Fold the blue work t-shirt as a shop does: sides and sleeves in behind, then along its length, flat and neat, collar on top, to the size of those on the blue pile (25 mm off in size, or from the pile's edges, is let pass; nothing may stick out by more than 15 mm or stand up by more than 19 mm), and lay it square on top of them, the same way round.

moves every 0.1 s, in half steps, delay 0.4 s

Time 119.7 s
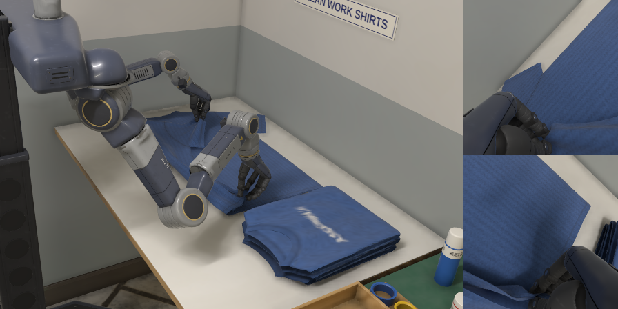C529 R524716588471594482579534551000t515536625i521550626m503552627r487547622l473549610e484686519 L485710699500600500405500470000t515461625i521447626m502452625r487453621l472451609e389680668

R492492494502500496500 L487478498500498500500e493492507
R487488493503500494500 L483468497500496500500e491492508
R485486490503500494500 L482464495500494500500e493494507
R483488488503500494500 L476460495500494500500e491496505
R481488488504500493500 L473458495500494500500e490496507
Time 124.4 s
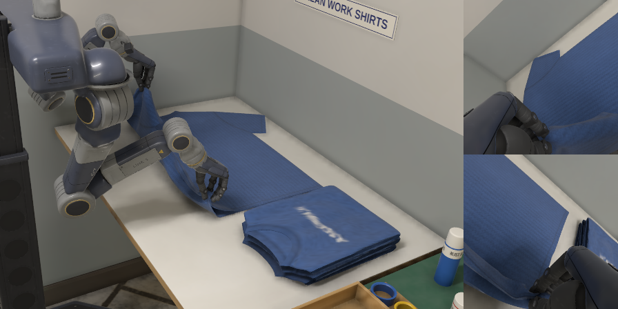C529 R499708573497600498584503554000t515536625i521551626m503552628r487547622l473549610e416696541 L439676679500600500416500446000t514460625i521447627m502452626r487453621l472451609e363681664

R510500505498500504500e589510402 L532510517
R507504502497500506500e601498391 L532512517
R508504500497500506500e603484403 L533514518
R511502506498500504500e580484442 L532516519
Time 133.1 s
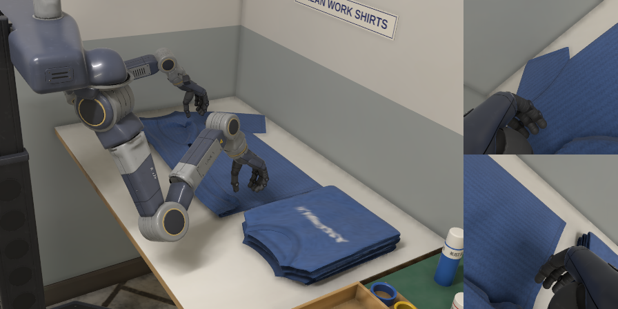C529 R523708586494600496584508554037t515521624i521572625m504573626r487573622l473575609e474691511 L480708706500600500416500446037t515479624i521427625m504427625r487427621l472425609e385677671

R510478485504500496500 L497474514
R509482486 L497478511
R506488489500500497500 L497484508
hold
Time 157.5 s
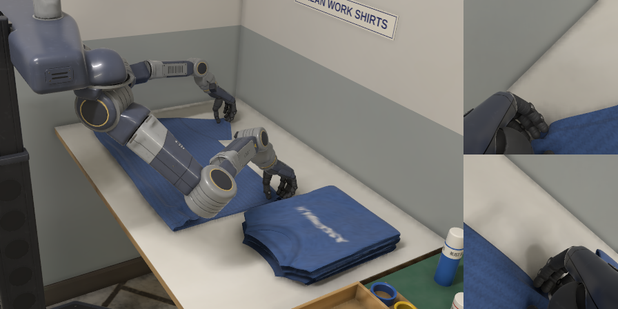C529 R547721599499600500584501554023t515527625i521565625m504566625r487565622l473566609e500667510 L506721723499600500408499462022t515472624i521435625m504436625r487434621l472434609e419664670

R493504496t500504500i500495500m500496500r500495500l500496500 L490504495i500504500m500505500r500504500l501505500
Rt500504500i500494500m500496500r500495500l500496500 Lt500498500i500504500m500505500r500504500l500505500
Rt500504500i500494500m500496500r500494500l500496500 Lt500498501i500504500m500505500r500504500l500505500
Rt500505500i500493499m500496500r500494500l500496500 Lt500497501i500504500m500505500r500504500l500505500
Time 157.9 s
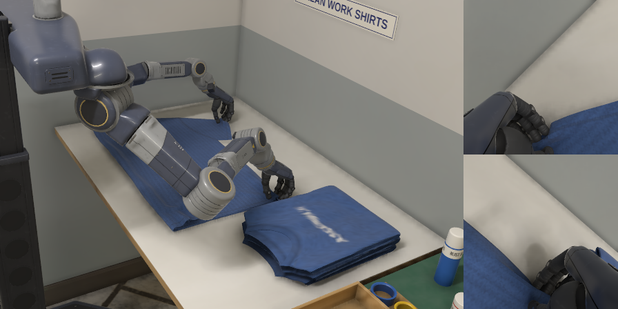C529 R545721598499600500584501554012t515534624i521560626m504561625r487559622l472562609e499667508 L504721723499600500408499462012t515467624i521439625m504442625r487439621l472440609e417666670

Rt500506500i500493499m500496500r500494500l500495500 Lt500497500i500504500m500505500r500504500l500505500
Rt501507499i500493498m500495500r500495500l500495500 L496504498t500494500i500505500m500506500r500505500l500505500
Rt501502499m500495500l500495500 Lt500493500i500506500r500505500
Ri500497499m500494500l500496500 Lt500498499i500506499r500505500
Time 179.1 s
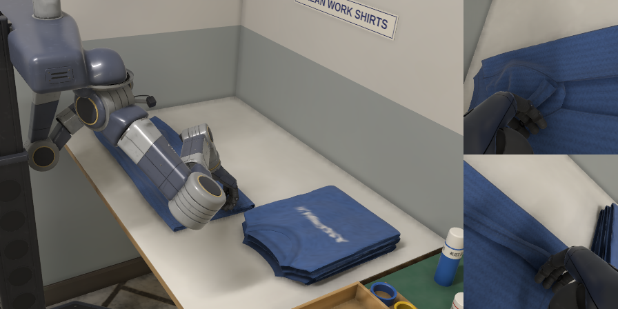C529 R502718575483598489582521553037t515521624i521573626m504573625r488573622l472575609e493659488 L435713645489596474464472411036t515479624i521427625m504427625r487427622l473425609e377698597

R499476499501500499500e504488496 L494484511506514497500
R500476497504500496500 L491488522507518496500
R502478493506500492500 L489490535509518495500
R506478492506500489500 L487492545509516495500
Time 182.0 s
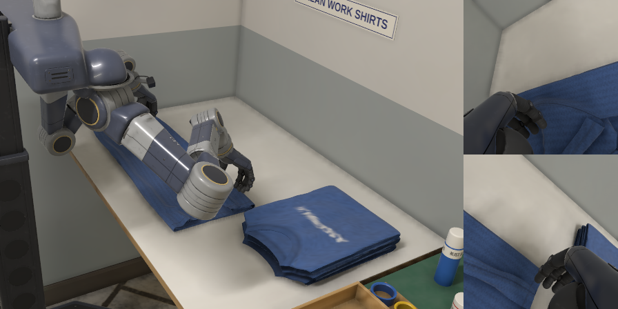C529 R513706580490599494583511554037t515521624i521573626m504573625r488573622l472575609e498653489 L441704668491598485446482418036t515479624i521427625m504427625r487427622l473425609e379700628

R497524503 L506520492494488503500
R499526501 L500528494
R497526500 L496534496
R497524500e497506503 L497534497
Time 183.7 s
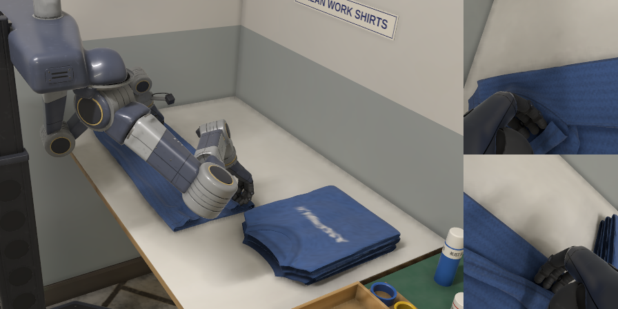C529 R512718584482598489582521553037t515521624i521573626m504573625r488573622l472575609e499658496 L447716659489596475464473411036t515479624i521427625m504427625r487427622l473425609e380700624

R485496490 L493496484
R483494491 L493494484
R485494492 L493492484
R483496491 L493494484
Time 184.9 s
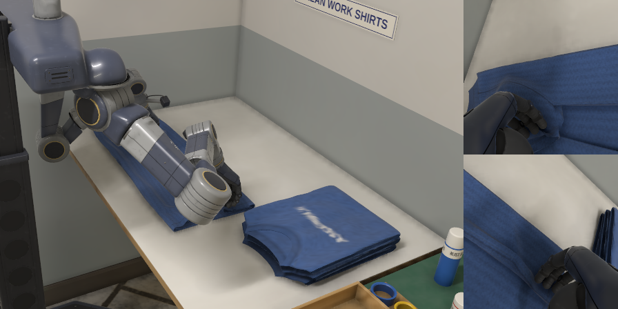C529 R504717578482598489582521553037t515521624i521573626m504573625r488573622l472575609e496658490 L444714650489596475464473411036t515479624i521427625m504427625r487427622l473425609e379701617

R486502494 L493500487
R486502494 L495500489
R489500494 L495500489
R490500495 L496500490
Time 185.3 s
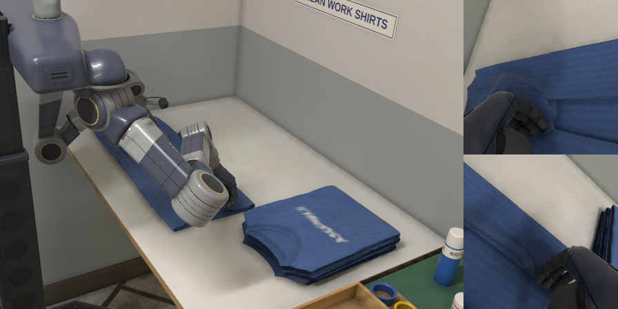C529 R501717576482598489582521553037t515521624i521573626m504573625r488573622l472575609e495658489 L444715646489596475464473411036t515479624i521427625m504427625r487427622l473425609e378701613

R490502495 L496500493
L496500496
hold
hold
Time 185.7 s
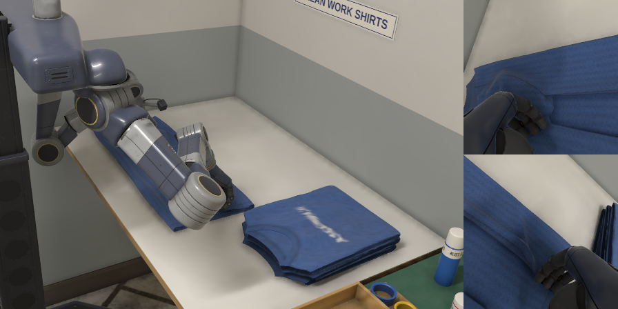C529 R498717575482598489582521553037t515521624i521573626m504573625r488573622l472575609e493659487 L443715644489596475464473411036t515479624i521427625m504427625r487427622l473425609e377700610

hold
R497490497 L499480501
R497482497 L497462500
R496476498 L497460500499502499500
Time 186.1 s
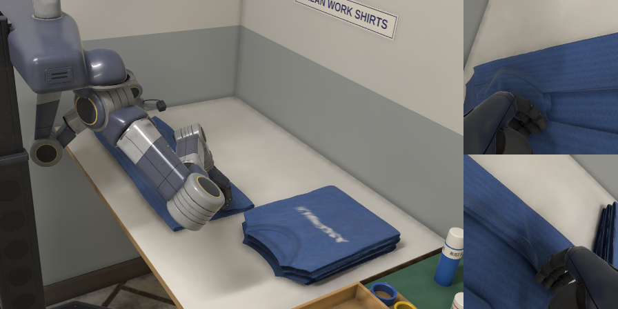C529 R497718574482598489582521553037t515521624i521573626m504573625r488573622l472575609e493659487 L443715642489596475464473411036t515479624i521427625m504427625r487427622l473425609e377700609

R496476498 L499468501500506497500
R497476500501500499500 L496478507503512497500
R499476499e507486499 L491484514507516496500
R502476496503500494500 L485488525507520496500
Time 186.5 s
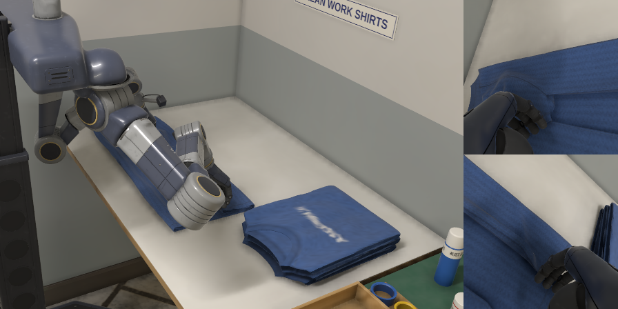C529 R497715574482598489582521553037t515521624i521573626m504573625r488573622l472575609e493658487 L443710642489596475463473411036t515479624i521427625m504427625r487427622l473425609e378701615

R506478495505500490500 L480490538509522495500
R512480492506500489500 L477494549507520493500
R516480491506500489500 L473494559507520493500
R520484489507500490500 L470494567509520495500
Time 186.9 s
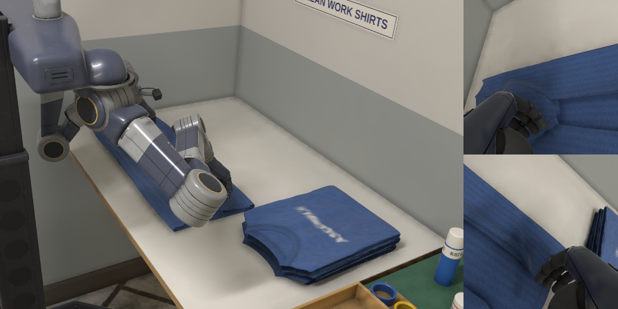C529 R497710573484598490582519553037t515521624i521573626m504573625r488573622l472575609e494656486 L442705645490597479454477414036t515479624i521427625m504427625r487427622l473425609e379701618

R524486491507500490500 L468496574509520495500
R526488489505500490500 L467498575507518496500
R526490489505500490500 L468498574507516496500
R524492491504500493500 L470498570507514496500
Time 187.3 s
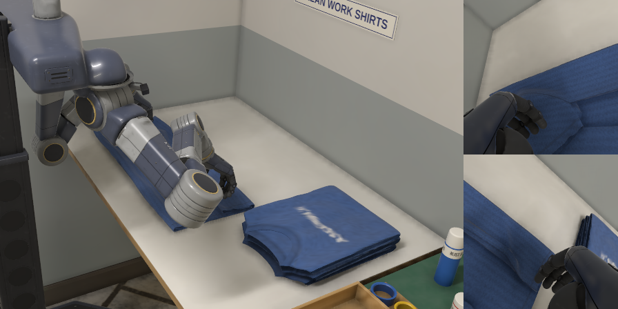C529 R501706572491599494584510554037t515521624i521573626m504573625r488573622l472575609e492654482 L437704656491599486440483422036t515479624i521427625m504427625r487427622l473425609e378700610

R519494491503500494500 L473498559504512496500
R510496493 L483498532
R501498499501500499500 L493500510
hold
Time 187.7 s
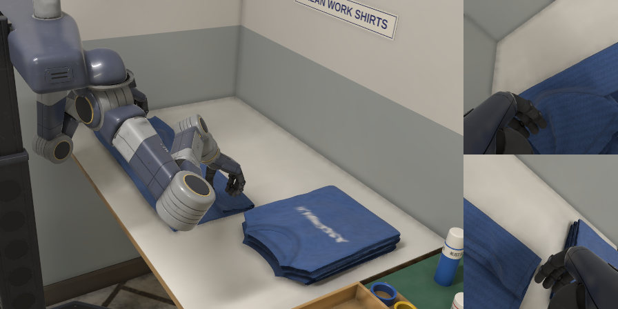C529 R507704570498600498584502554037t515521624i521573626m504573625r488573622l472575609e488653477 L430703673493599492430489430036t515479624i521427625m504427625r487427622l473425609e380701614

hold
hold
hold
R492500515499500501500 L507500510497500503500
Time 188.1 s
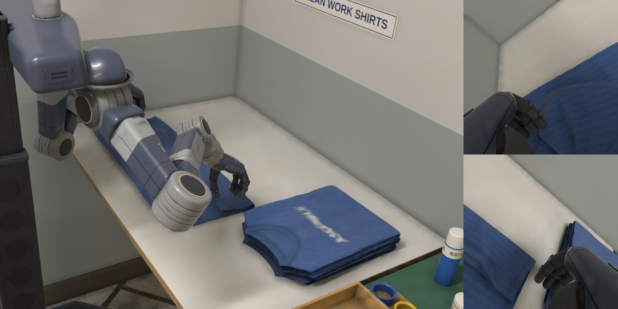C529 R510703569500600500584500554037t515521624i521573626m504573625r488573622l472575609e487652475 L427703679494600494427491432036t515479624i521427625m504427625r487427622l473425609e380701618

R485500533498500504500e536508541 L515500525497500506500
R483500546497500506500 L520500533496500507500
R483500549496500507500 L522500537491500508500
R480502552496500507500 L522502537491500508500
R480502552496500507500 L523502536491500508500
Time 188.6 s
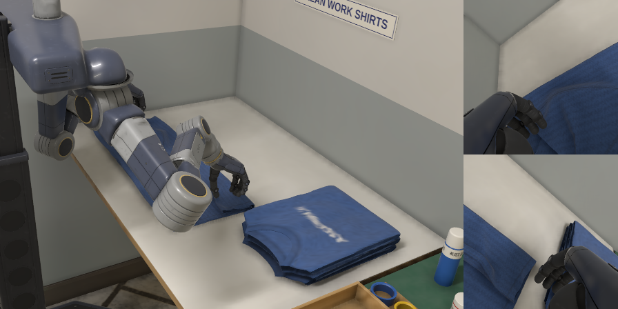C529 R509703570500600500584501554037t515521624i521573626m504573625r488573622l472575609e488653477 L428703680493600493427490432036t515479624i521427625m504427625r487427622l473425609e380701620

R480504552496500507500 L522502535490500510500
R481506550496500507500e532506569 L520502533491500511500
R480506546494500508500e528502565 L518504527491500511500
R485506542494500508500e519504559 L515506525491500508500
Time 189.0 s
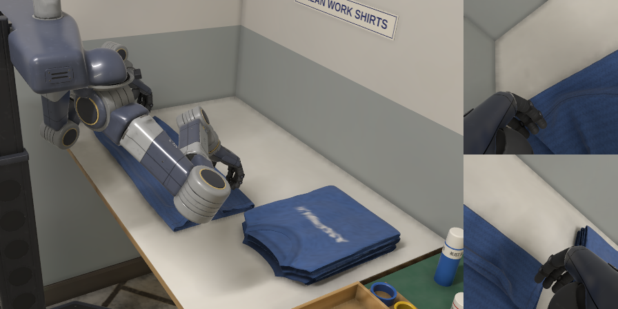C529 R505704581494600497584506554037t515521624i521573626m504573625r488573622l472575609e497656490 L433704687487598488428482433036t515479624i521427625m504427625r487427622l473425609e380698635

R488508536495500510500e514504550 L509508519493500507500
R488512531496500507500 L508512512
R491516525498500504500 L505522509499500501500
R491522520500500503500 L504530507
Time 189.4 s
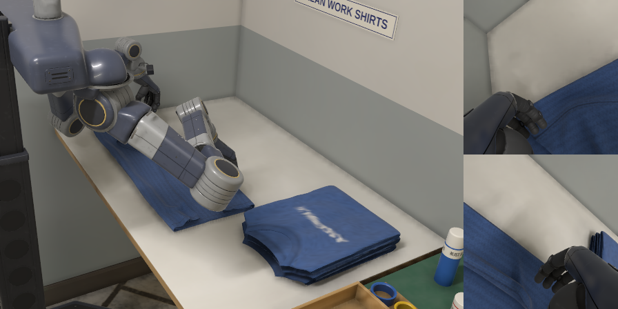C529 R501705592489599492583514553037t515521624i521573626m504573625r488573622l472575609e503657505 L437705694478596480430471435036t515479624i521427625m504427625r487427622l473425609e383694648

R494532514 L503536506e493504490
R494538511500500500500 L503536503e492504488
R497538508 L500534500
R497532506 L500528500
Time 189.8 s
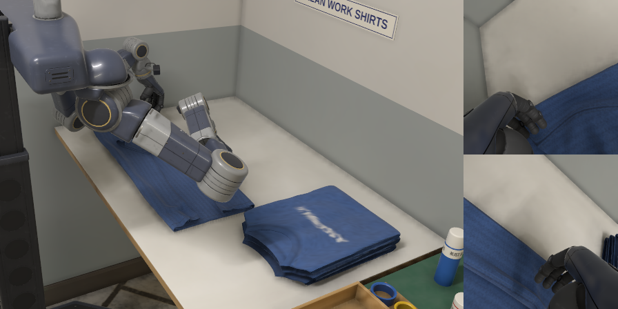C529 R498708599483598489582520553037t515521624i521573626m504573625r488573622l472575609e505659514 L439708698475594476431466436036t515479624i521427625m504427625r487427622l473425609e384692652

R499520501 L499516499
L499504499
hold
hold
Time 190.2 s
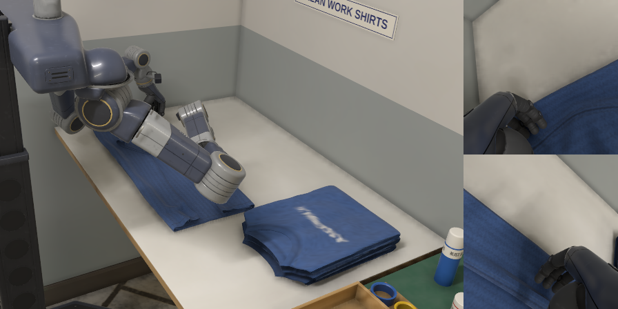C529 R497716602482598489582521553037t515521624i521573626m504573625r488573622l472575609e504662517 L440716699475594476431466436036t515479624i521427625m504427625r487427622l473425609e383693649

hold
hold
hold
R499498496 L500498497
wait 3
R496500498 L500498500
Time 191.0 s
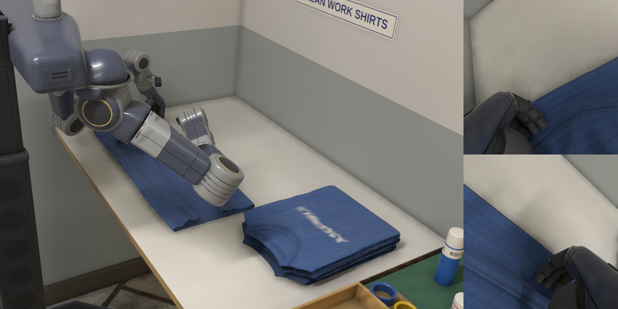C529 R497718602482598489582521553037t515521624i521573626m504573625r488573622l472575609e503663517 L440718699475594477431466436036t515479624i521427625m504427625r487427622l473425609e383694648

R493500496 L503498503
R490500493 L506498503
R489500491 L506500503
R486500491 L506500503
R486498491 L507498504
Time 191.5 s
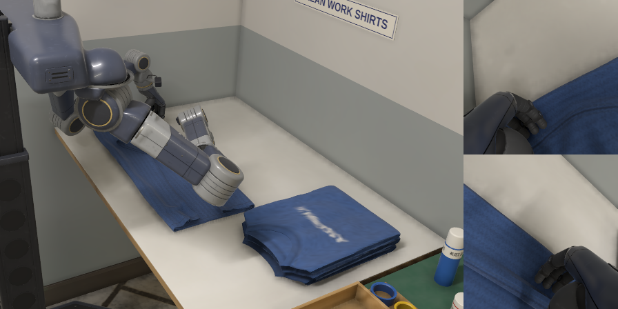C529 R497718602483598489582521553037t515521624i521573626m504573625r488573622l472575609e503663517 L440718699475594477431466436036t515479624i521427625m504427625r487427622l473425609e383694648

R486498491 L508498506
R485498490 L508498506
R485498490e503496497 L508498506
R485496490 L508500506
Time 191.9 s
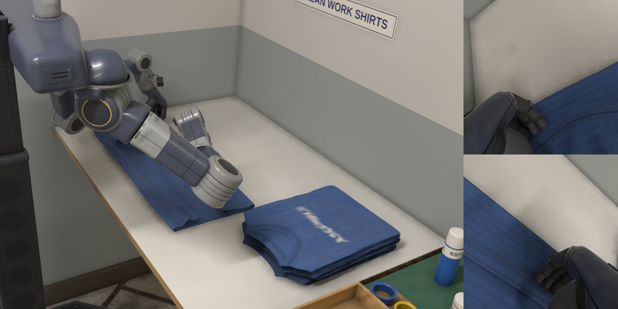C529 R495718600482598489582521553037t515521624i521573626m504573625r488573622l472575609e503664516 L441718700475594476431466436036t515479624i521427625m504427625r487427622l473425609e383693650

R485496490 L508500506
R483496488 L508498506
R483496488 L508498506
R485496490 L508498506
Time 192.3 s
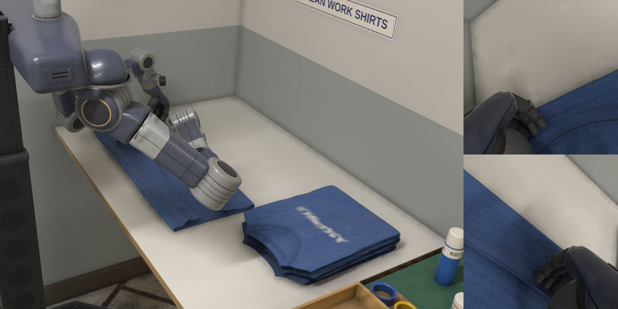C529 R492718599483598489582521553037t515521624i521573626m504573625r488573622l472575609e502664514 L443718702475594476431466436036t515479624i521427625m504427625r487427622l473425609e385692652

R485498490 L507500504
R485500490 L507500504
R486500491 L508498506
R486500491 L508498506
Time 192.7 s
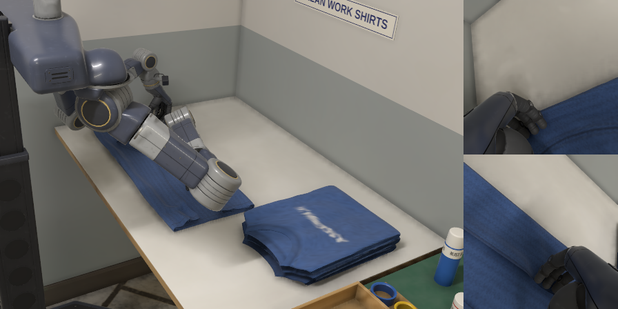C529 R489717596483598489582521553037t515521624i521573626m504573625r488573622l472575609e502665513 L446718704475594477431466436036t515479624i521428625m504427625r487427622l473425609e386691654

R487500493 L507500504
R487500493 L506498503
R489502491 L504498502
R490502493 L504498502
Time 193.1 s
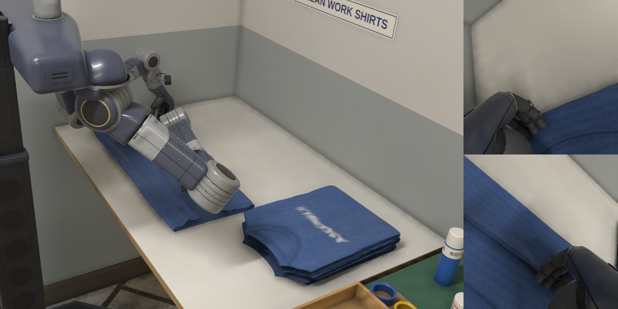C529 R486717595482598489582521553037t515521624i521573626m504573625r488573622l472575609e501665512 L447718705475594477431466436036t515479624i521428625m504427625r487427622l473425609e387690655

hold
hold
hold
R499488499 L499490499
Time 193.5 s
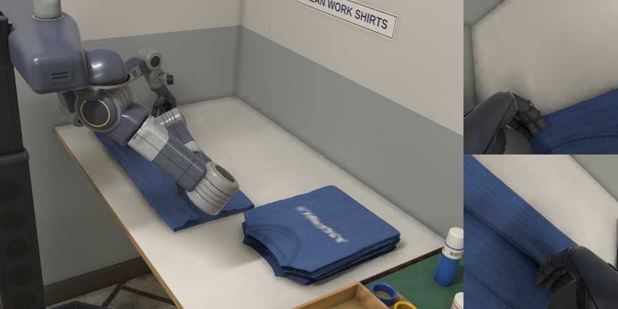C529 R483718593483598489582521553037t515521624i521573626m504573625r488573622l472575609e501666512 L449718706475594477431466436036t515479624i521428625m504427625r487427622l473425609e388689657

R499476499 L499478499
R500470497e510486505 L499470499
R500470497e510484505 L499470499
R500470494502500496500 L499470499501500499500
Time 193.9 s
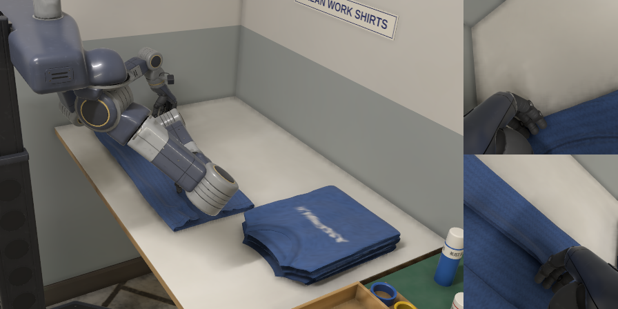C529 R483718593482598489582521553037t515521624i521573626m504573625r488573622l472575609e500666512 L449718706475594477431466436036t515479624i521428625m504427625r487427622l473425609e388689657

R499472490503500494500 L497472497503500497500
R499472484504500493500 L494476497507500493500
R501472477506500492500 L493478496510500490500
R502474470507500490500 L489480494509500489500
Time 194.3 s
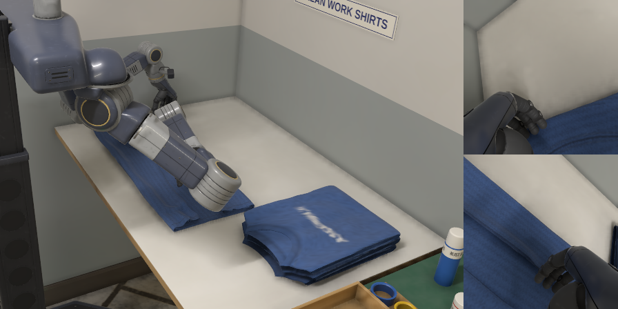C529 R483711593483598489582520553037t515521624i521573626m504573625r488573622l472575609e502664512 L449712706475594477431466436036t515479624i521428625m504427625r487427622l473425609e389688659

R502476465506500489500 L487480493509500489500
R504478461505500490500 L486484494509500489500
R504482458504500493500e492476447 L486486494510500490500
R504486455504500493500 L485490492510500490500
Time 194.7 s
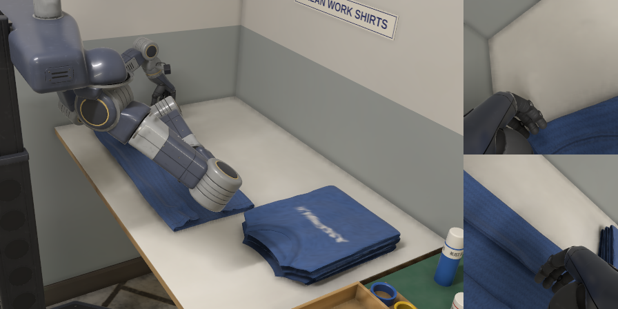C529 R484705589489599493583513553037t515521624i521573626m504573625r488573622l472575609e502662509 L449707706480596482429474435036t515479624i521428625m504427625r487427622l473425609e387688657

R506490456504500493500 L485492492509500492500
R504492461504500493500 L486494494506500492500
R502496465503500494500 L489496494504500493500
R501498480
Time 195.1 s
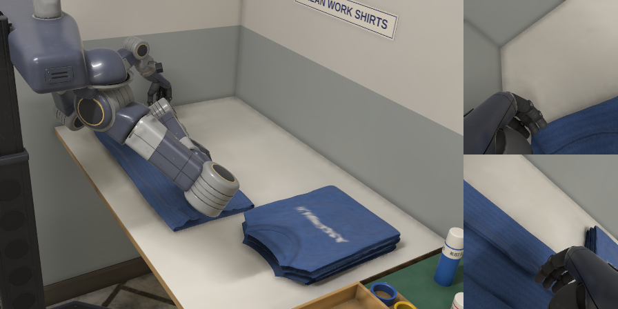C529 R485701581495600497584505554037t515521624i521573626m504573625r488573622l472575609e501659499 L446704705488599489428484433036t515479624i521428625m504427625r487427622l473425609e385691653

R499498493 L497500500
hold
R500500500
hold
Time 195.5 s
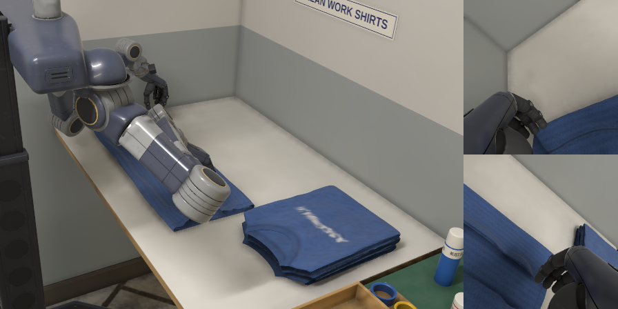C529 R486700573500600500584500554037t515521624i521573626m504573625r488573622l472575609e495654486 L444703704494600494427491432036t515479624i521428625m504427625r487427622l473425609e382694647

L497498497
hold
Le510502493
Le522506488
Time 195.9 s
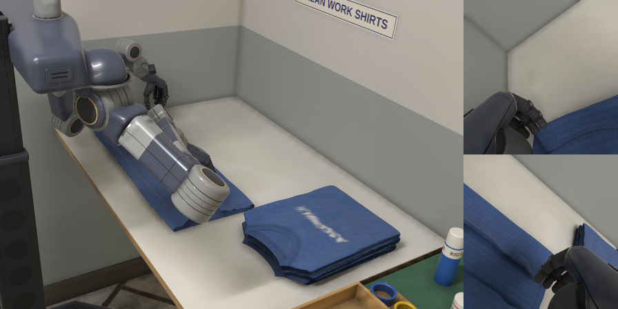C529 R486700573500600500584500554037t515521624i521573626m504573625r488573622l472575609e495654486 L444703704494600494427491432036t515479624i521428625m504427625r487427622l473425609e382694647

Le525506485
Le525504485
R501500504500496500500 L496498493
R504502516500490500500 L488500481501496499500
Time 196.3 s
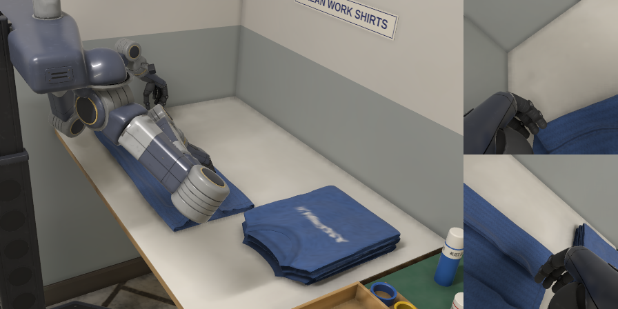C529 R486700573500600500584500554037t515521624i521573626m504573625r488573622l472575609e495654486 L444703704494600494427491432036t515479624i521428625m504427625r487427622l473425609e383695646

R508502526500486500500 L481500471504492499500
R509502530501482499500 L480500464503490497500
R512504533501480499500 L480500458503488497500
R512506536500478500500 L477500455503488497500
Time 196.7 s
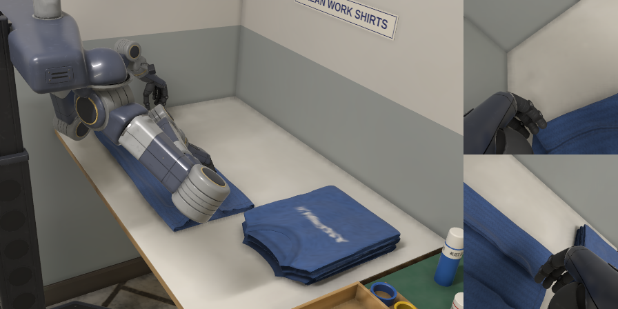C529 R487700574500600500583500556037t515521624i521573626m504573625r488573622l472575609e495653486 L443703703494600494427491432036t515479624i521428625m504427625r487427622l473425609e387696643

R513506537500476500500 L476500451503488497500
R513506540500474500500e521480519 L475502450503486497500
R516508540500474500500e521478519 L475502447503486497500
R514510539501472499500e518478519 L473502445503486497500
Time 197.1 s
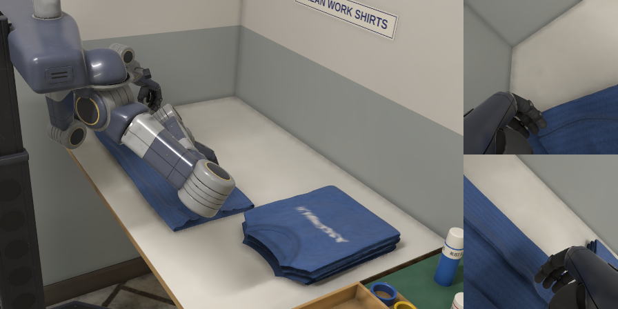C529 R489701581500600500574500567037t515521624i521573626m504573625r488573622l472575609e498652489 L439703695496600496433495426036t515479624i521428625m504427625r487427622l473425609e385699634

R514510539503472500500 L473504443503484497500
R513510537501472501500 L475506438501484499500
R516510537501472499500 L477506434501484499500
R516512537501470499500 L475508430501484499500
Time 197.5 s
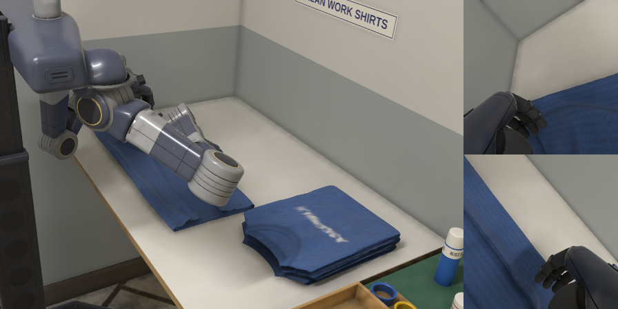C529 R493703590500600499560501580037t515521624i521573626m504573625r488573622l472575609e502648493 L434704684499600499441498419036t515479624i521428625m504427625r487427622l473425609e382701620

R516512537503470500500 L473512427500484500500
R517512536503472500500 L474514428500484500500e439458417
R515512533501472499500 L478516436500484500500e428458441
R512514527501472499500 L482520446500484500500e430460464
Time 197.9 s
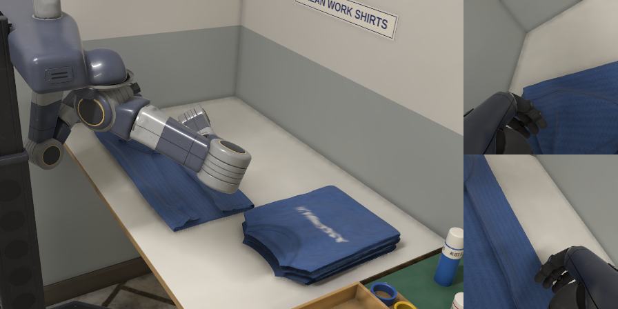C529 R496705598500600500541500591037t515521624i521573626m504573625r488573622l472575609e506643498 L429705670501600501451501413036t515479624i521428625m504427625r487427622l473425609e377699601

R509516522503474500500 L486522461500486500500e448468477
R507518516503476500500 L491522476500488500500
R503524509500482500500 L495526489500490500500
R501532501 L499534496e486490494
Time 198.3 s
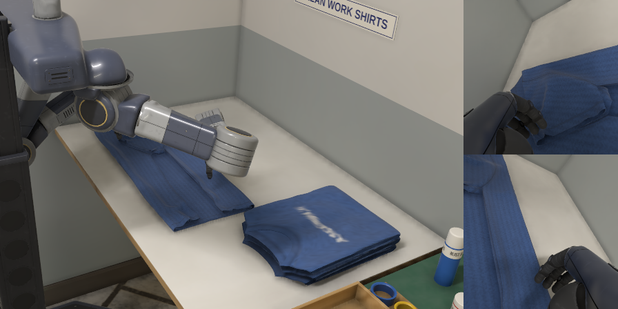C529 R500708606500600501520499598037t515521624i521573626m504573625r488573622l472575609e510638505 L425708655501600501463501407036t515479624i521428625m504427625r487427622l473425609e364690583

R499538499500498500500 L499538499e484492501
R497542500 L497538500e487494498
R497532500 L497528500
R497514500 L499514499
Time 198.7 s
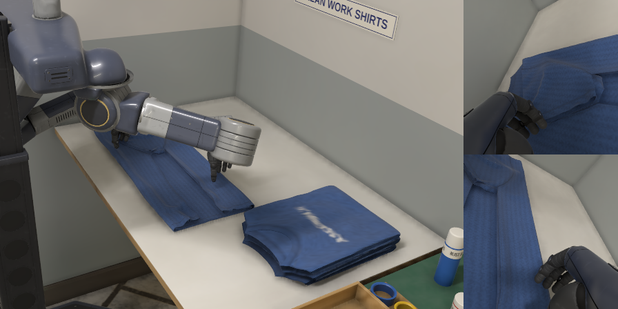C529 R501713609500600501504499600037t515521624i521573626m504573625r488573622l472575609e512635510 L423714651501600502471502404036t515479624i521428625m504427625r487427622l473425609e356684578

hold
L497502500
R499504499t500501500
R496504496500502500500 L500502503500502500500
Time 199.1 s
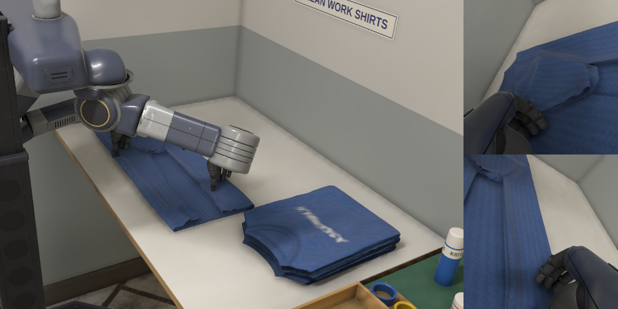C529 R501721609500600502504498600037t515520624i521572625m504573625r488573622l472575609e511640511 L423721651501600502470502404036t515479624i521428625m504427625r487427622l473425609e353683578

R492504491500504500500m499499500 L501502507500506500500
R489504488500508500500e495510486 L502502511500508500500m499500501
R489504486500510500500 L504502513500510500500i500500501
R489504486500510500500t502499501 L504502513500510500500
R488504484500510500500t502498501 L505500514501510499500
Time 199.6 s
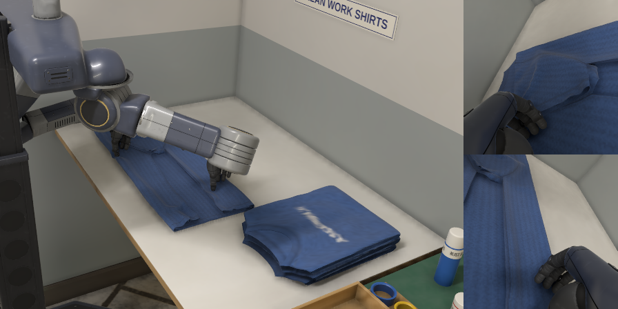C529 R501721608500600502505498600036t514522624i521573626m504573625r488573622l472575609e511640510 L424721651501600501469502405036t515479624i521428625m504428625r487427622l473425609e353683578

R486504485497512500500t502497501i500499500m501499500 L508502517501512501500
R488504484497512500500t502496500 L509502519501512501500i500499500m500499500
R486504485500512500500 L511502517500512500500
R486504485500514500500t501496500 L512502519500512500500m501498500
